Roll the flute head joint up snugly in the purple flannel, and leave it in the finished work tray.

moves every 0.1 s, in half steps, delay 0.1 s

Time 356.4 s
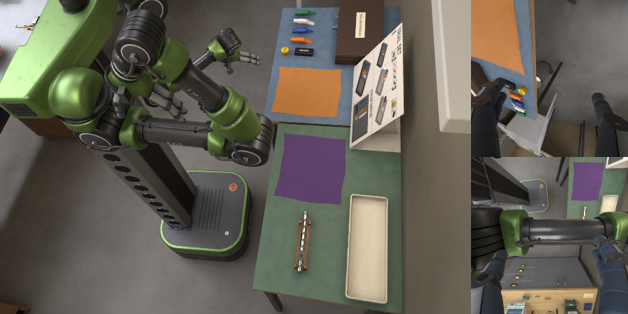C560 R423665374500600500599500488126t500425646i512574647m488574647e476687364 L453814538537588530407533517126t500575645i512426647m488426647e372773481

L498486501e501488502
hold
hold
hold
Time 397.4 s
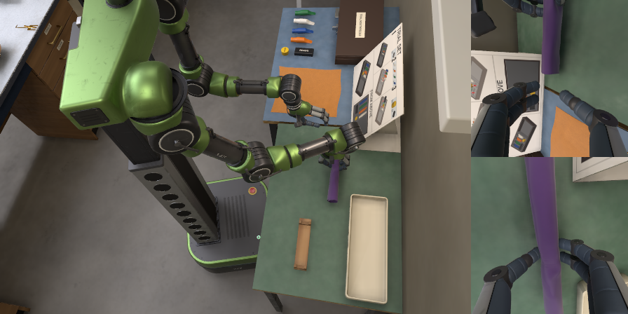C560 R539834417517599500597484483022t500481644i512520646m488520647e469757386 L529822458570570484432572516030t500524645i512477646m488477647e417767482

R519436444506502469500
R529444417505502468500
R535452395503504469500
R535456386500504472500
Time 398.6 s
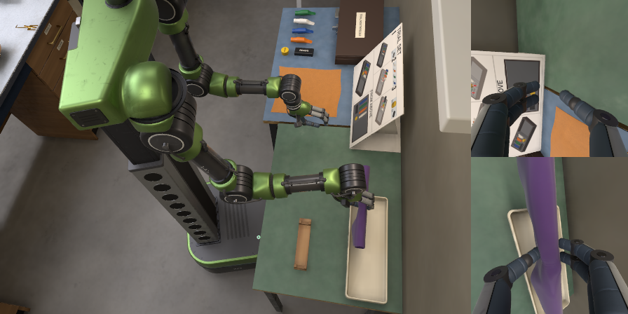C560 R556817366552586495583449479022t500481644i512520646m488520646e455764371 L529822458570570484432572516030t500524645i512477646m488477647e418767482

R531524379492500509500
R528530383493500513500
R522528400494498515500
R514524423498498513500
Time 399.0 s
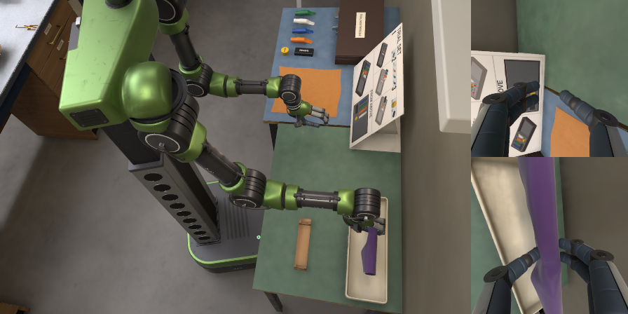C560 R561821345547588492586452481022t500481644i512520646m488520646e464760365 L529822458570570484432572516030t500524645i512477646m488477647e418767482

R507514455498498508500
hold
R498498497 L497498502
hold
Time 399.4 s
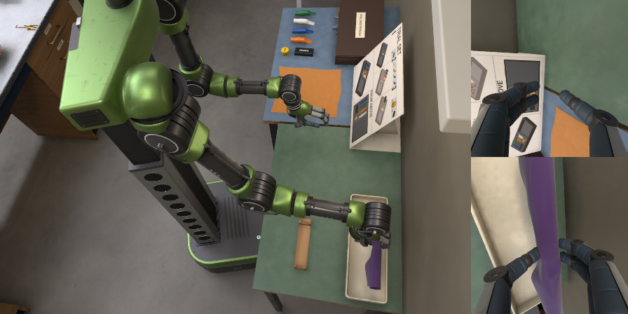C560 R562824337543590492588457482022t500481644i512520646m488520646e471757361 L529822458570570484432572516030t500524645i512477646m488477647e418767482

hold
hold
hold
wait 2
R504508502501500502500
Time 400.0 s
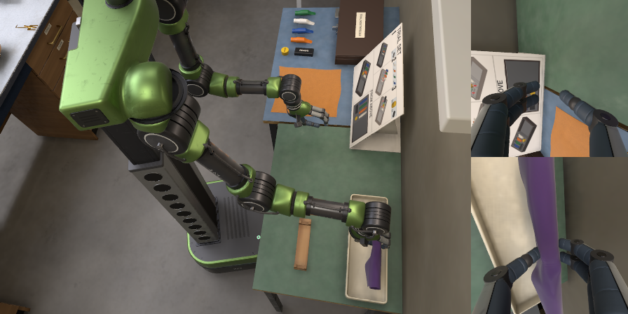C560 R562824337543590491588456482022t500481644i512520646m488520646e471757361 L529822458570570484432572516030t500524645i512477646m488477647e417767482

R508522502500498504500
R514536504501498511500
R512544505504498519500
R505544504504498528500
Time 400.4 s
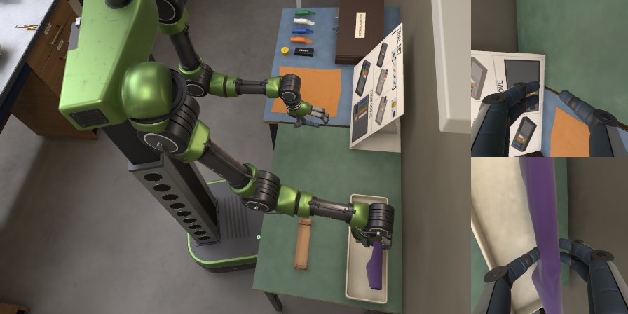C560 R564828338539592492590460483022t500481644i512520646m488520646e474755360 L529822458570570484432572516030t500524645i512477646m488477647e417767482

R493538504506498531500
R481530504505500529500
R475526505505500525500e558458488
R473524506504500519500
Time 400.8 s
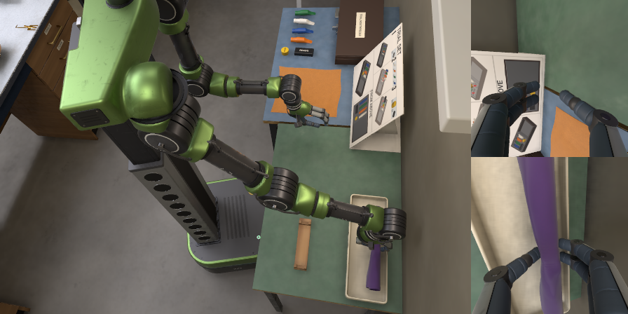C560 R563836338523597496595476482022t500481644i512520646m488520646e487747358 L529822458570570484432572516030t500524645i512477646m488477647e417767482

R473522506502500512500
R480516505
R486512503500500504500
hold
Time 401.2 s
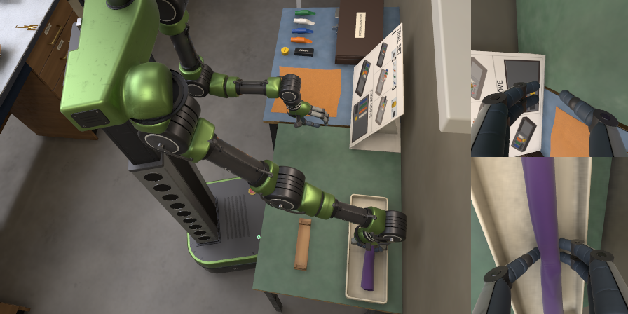C560 R559840339516599497597484482022t500481644i512520646m488520646e492743356 L529822458570570484432572516030t500524645i512477646m488477647e417767482

hold
hold
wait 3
R497496502
hold
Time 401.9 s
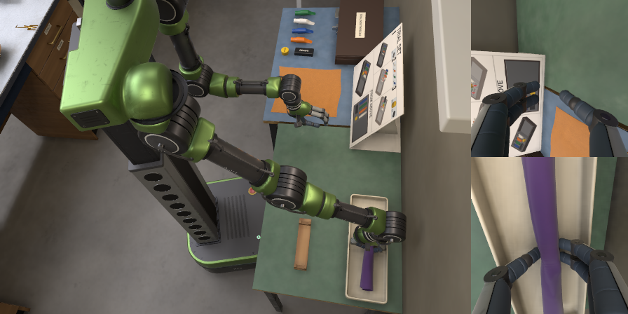C560 R559840339515599497597485482022t500481644i512520646m488520646e493742356 L529822458570570484432572516030t500524645i512477646m488477647e417767482

hold
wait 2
R497496502t500506498i500495498m500495498
R497494502t500497500i500503499m500503499
R497492502t500490501i500508500m500508500
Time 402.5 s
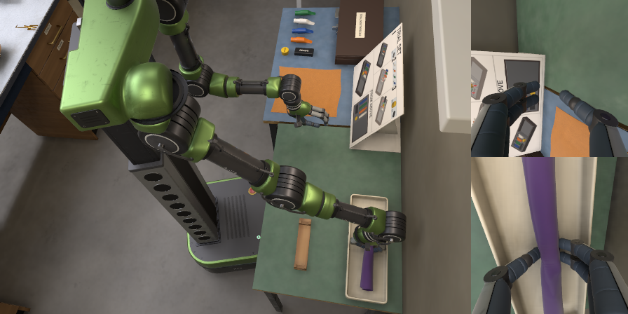C560 R559840339515599497597485482022t500481644i512520646m488520646e493742356 L529822458570570484432572516030t500524645i512477646m488477647e417767482

R498492501t500489501i500509500m500509500
R497492502t500491501i500507501
R497490502t500496500
R497484502499500498500t500499500
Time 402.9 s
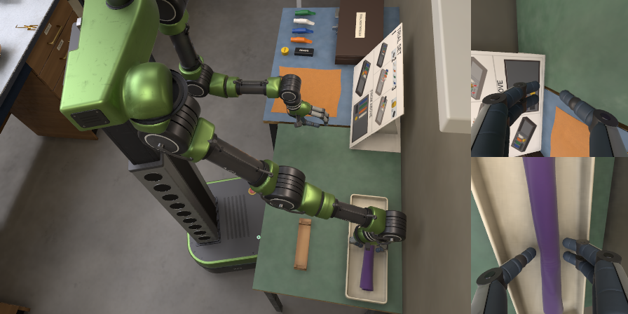C560 R559839339515599497597485482041t500470645i512529646m488528646e492743356 L529822458570570484432572516030t500524645i512477646m488477647e417767482

R498472501501500493500
R496460500502500487500
R493442499502500478500
R484430500502500471500
